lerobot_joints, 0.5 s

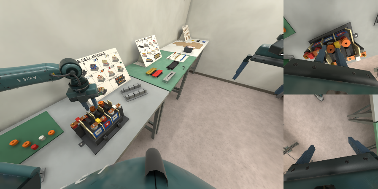R joints 121 63 -101 89 -76 107 -108, 451 -387 296, -1 -1 -100, 71 70 -1, 110. L joints 104 66 -105 115 -86 85 72, 406 293 133, 1 0 -100, 40 -92 1, 31. Torso joints 410. Base. Camera 113 9 496, 75 8 -66, 10 -99 0
{"right_j1.pos": 121.0, "right_j2.pos": 63.0, "right_j3.pos": -101.2, "right_j4.pos": 88.8, "right_j5.pos": -76.4, "right_j6.pos": 107.3, "right_j7.pos": -107.9, "right_grip.pos": 100, "left_j1.pos": 104.1, "left_j2.pos": 66.0, "left_j3.pos": -105.5, "left_j4.pos": 115.3, "left_j5.pos": -86.0, "left_j6.pos": 84.9, "left_j7.pos": 71.7, "left_grip.pos": 28, "t1.pos": 410.1, "forward.pos": 0.0, "left.pos": 0.0, "turn_left.pos": 0.0}

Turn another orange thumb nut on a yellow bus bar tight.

{"right_j1.pos": 121.0, "right_j2.pos": 62.9, "right_j3.pos": -101.2, "right_j4.pos": 88.8, "right_j5.pos": -76.3, "right_j6.pos": 107.3, "right_j7.pos": -108.0, "right_grip.pos": 100, "left_j1.pos": 102.8, "left_j2.pos": 66.0, "left_j3.pos": -103.9, "left_j4.pos": 115.2, "left_j5.pos": -86.4, "left_j6.pos": 85.6, "left_j7.pos": 122.2, "left_grip.pos": 28, "t1.pos": 410.0, "forward.pos": 0.0, "left.pos": 0.0, "turn_left.pos": 0.0}
